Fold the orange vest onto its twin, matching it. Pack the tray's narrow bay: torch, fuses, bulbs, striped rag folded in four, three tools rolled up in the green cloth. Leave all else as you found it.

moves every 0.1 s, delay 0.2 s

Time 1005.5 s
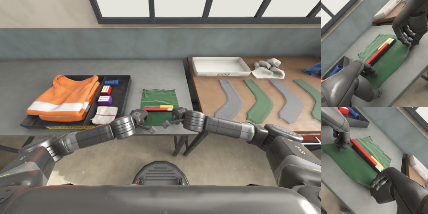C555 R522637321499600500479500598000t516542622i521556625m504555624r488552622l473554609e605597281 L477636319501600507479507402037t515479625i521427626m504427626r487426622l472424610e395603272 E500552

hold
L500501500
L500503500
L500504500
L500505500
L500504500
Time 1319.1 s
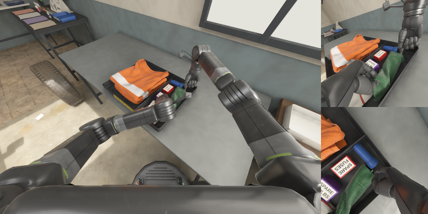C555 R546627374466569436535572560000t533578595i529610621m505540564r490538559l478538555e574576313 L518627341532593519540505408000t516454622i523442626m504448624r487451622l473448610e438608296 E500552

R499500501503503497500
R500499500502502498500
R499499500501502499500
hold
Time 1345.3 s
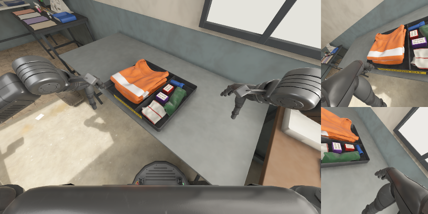C555 R577594320500600500501500600096t516488623i521606624m504606625r488607622l472604602e640564251 L436594332500600500499500400096t515512623i521394624m504394625r488393621l473398603e373567265 E500552

hold
hold
hold
hold
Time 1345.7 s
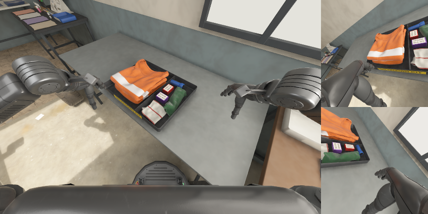C555 R577594320500600500501500600096t516488623i521606624m504606625r488607622l472604602e640564251 L436594332500600500499500400096t515512623i521394624m504394625r488393621l473397603e373567265 E500552

done
